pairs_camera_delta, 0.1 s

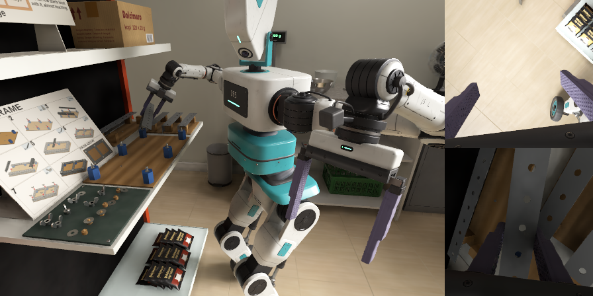R -362 -158 1239, -56 77 32, 82 43 38, 42. L 181 144 446, -18 96 23, -67 -29 68, 128. Base. Camera 435, -1 -92 -40

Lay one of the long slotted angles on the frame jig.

R: position x=+14 y=+3 z=-9 rotation rx=-0.4 ry=-8.4 rz=-4.4 grip=-10 | L: position x=+0 y=+0 z=+0 rotation rx=+0.0 ry=+0.0 rz=+0.2 grip=+1 | base forward=+0 left=+0 turn_left=+0.0
